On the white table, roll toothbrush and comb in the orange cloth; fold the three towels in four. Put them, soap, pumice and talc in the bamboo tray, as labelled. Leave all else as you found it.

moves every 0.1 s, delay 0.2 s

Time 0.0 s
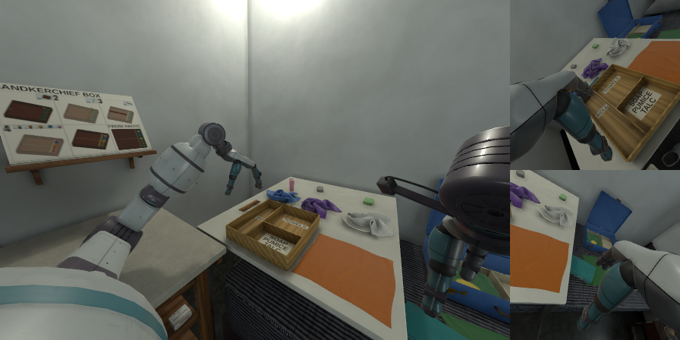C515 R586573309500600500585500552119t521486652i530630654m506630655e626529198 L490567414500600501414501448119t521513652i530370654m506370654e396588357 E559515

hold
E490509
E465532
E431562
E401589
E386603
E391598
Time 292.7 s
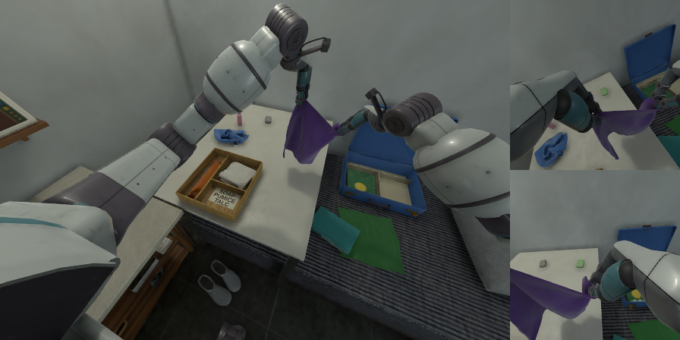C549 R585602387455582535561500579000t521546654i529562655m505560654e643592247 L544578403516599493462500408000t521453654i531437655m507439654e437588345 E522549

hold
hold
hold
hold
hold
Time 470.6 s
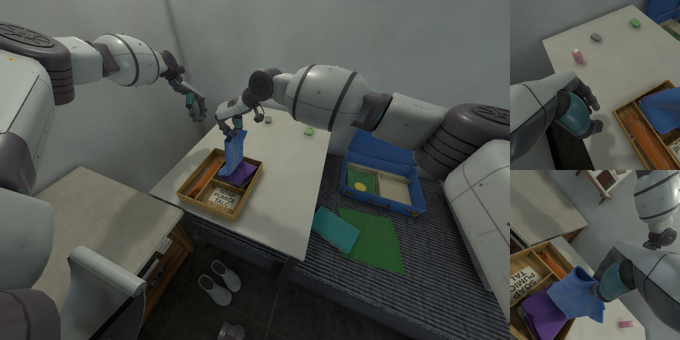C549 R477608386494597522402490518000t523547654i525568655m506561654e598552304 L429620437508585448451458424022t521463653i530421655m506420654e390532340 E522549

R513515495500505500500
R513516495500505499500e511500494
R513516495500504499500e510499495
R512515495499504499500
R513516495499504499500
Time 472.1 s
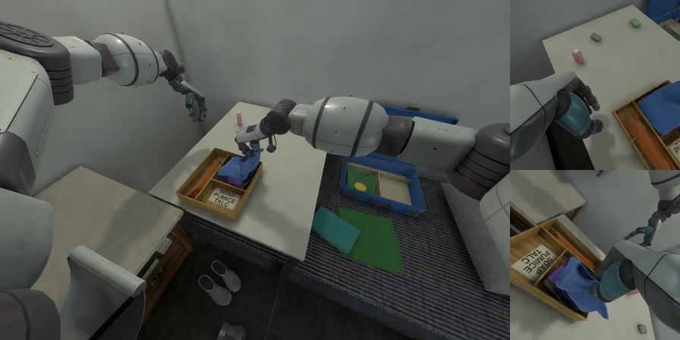C549 R494628380503598521406495535000t523547654i525568655m506561654e609556297 L429619437508585448451458424022t521463653i530421655m506420654e390532340 E522549

R502500500
R506501498501501503500e509501494
R511502495502501505500
R515503494502501506500
R515503494502501506500
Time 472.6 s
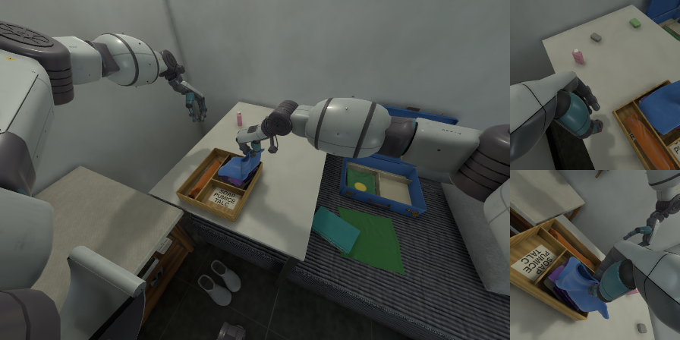C549 R495628379501598522407492536000t523547654i525568655m506561654e611556296 L429619437508585448451458424022t521463653i530421655m506420654e390532340 E522549

R515504494502502506500
R514504494502502506500
R513503495503501505500
R513503495503501505500
R513503495502501505500
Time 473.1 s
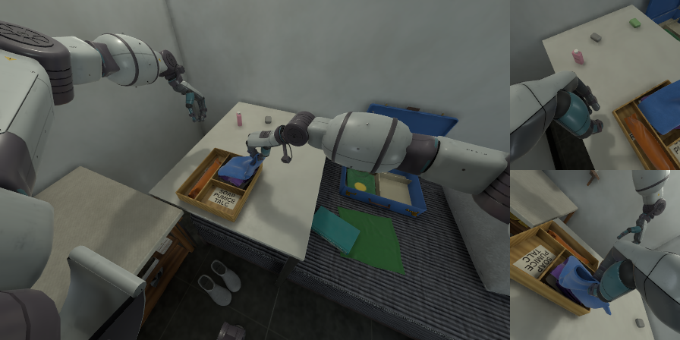C549 R502629376491596526409481538000t523547654i525568655m506561654e621561288 L429619437508585448451458424022t521463653i530421655m506420654e390532340 E522549

R513504494502501505500e514507485
R513504494502501505500e513507485
R512504495502502505500e513508485
R512504495502502505500
R511504495502501505500
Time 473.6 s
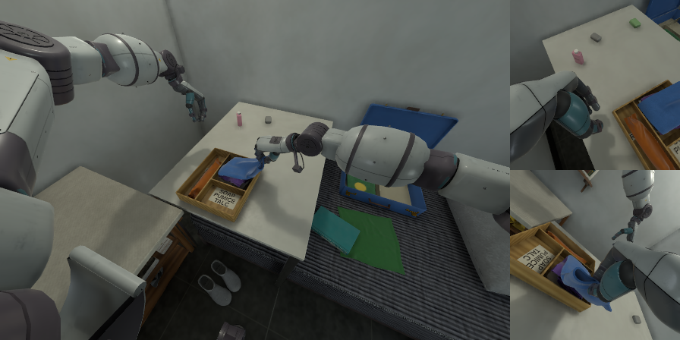C549 R509631373482593531413471539000t523547654i525568655m506561654e630567279 L429619437508585448451458424022t521463653i530421655m506420654e390532340 E522549

R507502498
hold
hold
R500500500
hold
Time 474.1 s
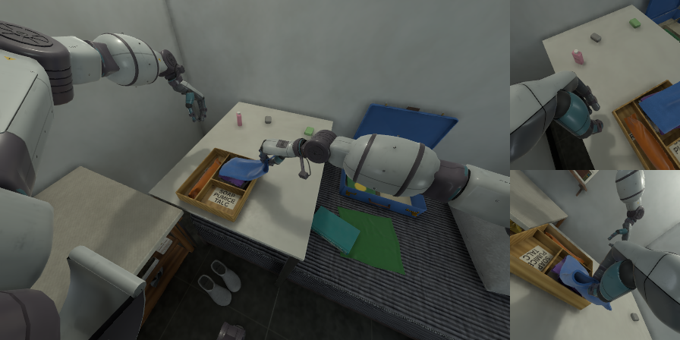C549 R512632372478592533414466539000t523547654i525568655m506561654e633569275 L429619437508585448451458424022t521463653i530421655m506420654e390532340 E522549

hold
hold
hold
hold
R491499504498500496500
R481497508497499493500
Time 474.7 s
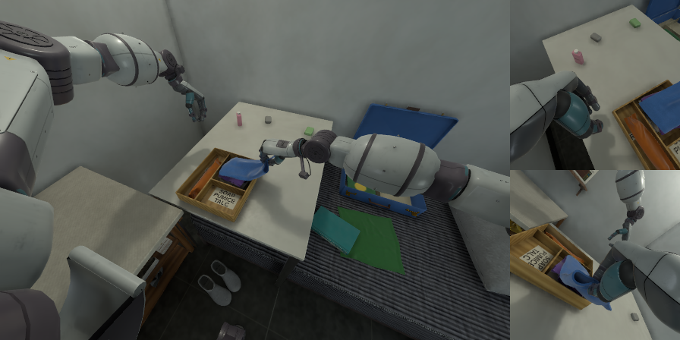C549 R512632372478592533414466539000t523547654i525568655m506561654e633569275 L429619437508585448451458424022t521463653i530421655m506420654e390532340 E522549

R475495510496499491500
R476496510496499490500
R477496510496499490500e472481529
R478496509496499491500e471480527
R478497509496499491500
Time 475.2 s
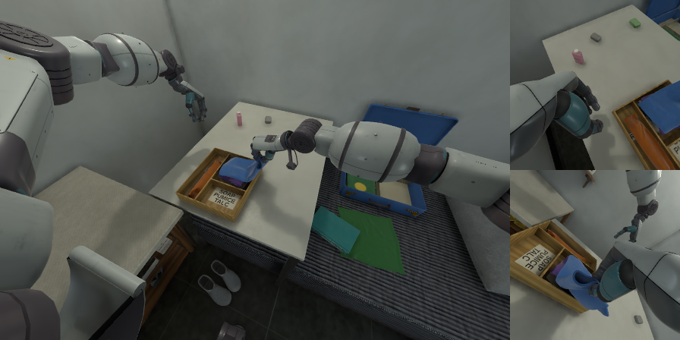C549 R503631376491596527410481539000t523547654i525568655m506561654e621562288 L429619437508585448451458424022t521463653i530421655m506420654e390532340 E522549

R478499509496499491500
R479501509496499491500
R479501509497499492500
R479502509497499492500
R480503508497499492500e468489519
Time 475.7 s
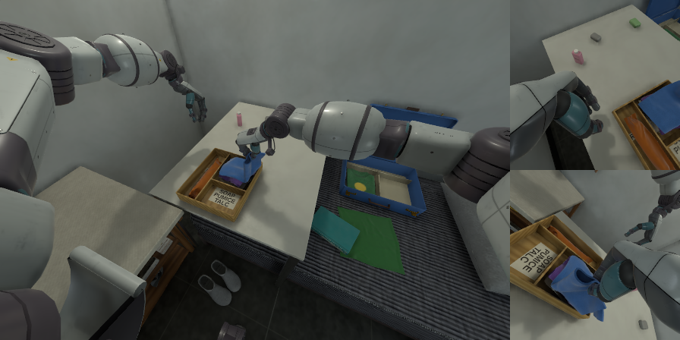C549 R492631381506598520407498538000t523547654i525568655m506561654e605556300 L429620437508585448451458424022t521463653i530421655m506420654e390532340 E522549

R481504508497499492500e468489517
R481506508497499493500
R482507508498500493500
R482510507498500493500
R483512507498499493500
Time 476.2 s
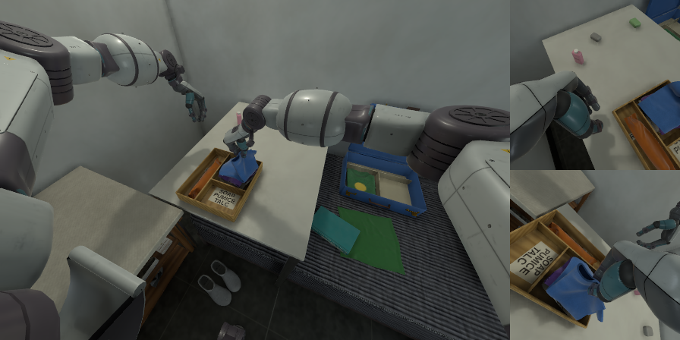C549 R482633385519597514407513536000t523547654i525568655m506561654e587552309 L429619437508585448451458424022t521463653i530421655m506420654e390532340 E522549

R484512507497499493500e468508509
R485512507498499493500e470517506
R486512506498499493500e472522504
R488512505498499494500e474522502
R490513505499499495500e476523501
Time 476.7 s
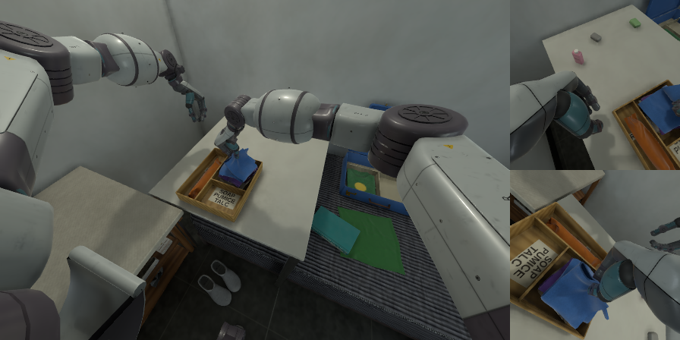C549 R475639388530595510409525534000t523547654i525568655m506560654e574556312 L429619437508585448451458424022t521463653i530421655m506420654e390532340 E522549

R490512505499499495500e477522500
R491512504499499495500e477521499
R492512503499500496500e481518498
R494510503500500497500e485513498
R495512501
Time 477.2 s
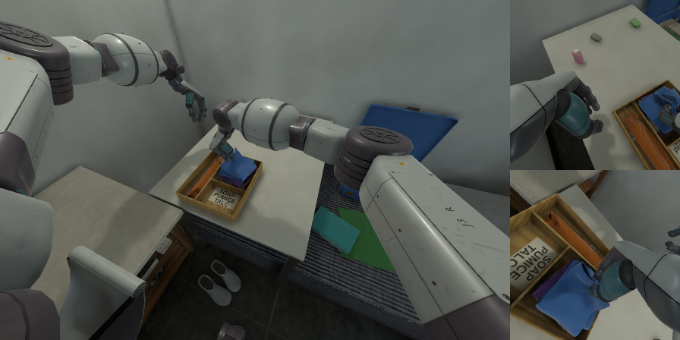C549 R470645390539592508412535531000t523547654i525568655m506560654e561568313 L429619437508585448451458424022t521463653i530421655m506420654e390532340 E522549

R496510501500500499500
R498506501
R499502501
hold
hold
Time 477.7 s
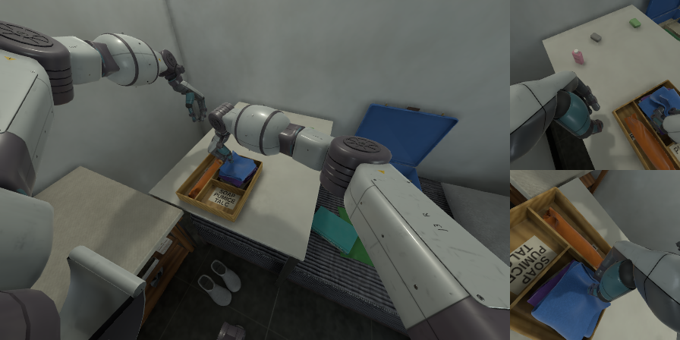C549 R468650391541591507413537531000t523547654i525568655m506560654e555573312 L429619437508585448451458424022t521463653i530421655m506420654e390532340 E522549

hold
R498501501498500494500
R496501502496500488500
R492501502495499485500e452494502
R494501502495500485500e453500499
R496501500497500491500e469502499
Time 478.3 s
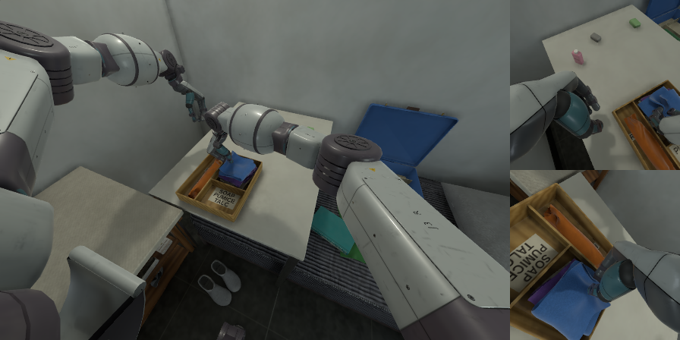C549 R467650392548587505416545530000t523547654i525568655m506560654e548571313 L429619437508585448451458424022t521463653i530421655m506420654e390532340 E522549

R499499500499500496500
hold
hold
hold
hold
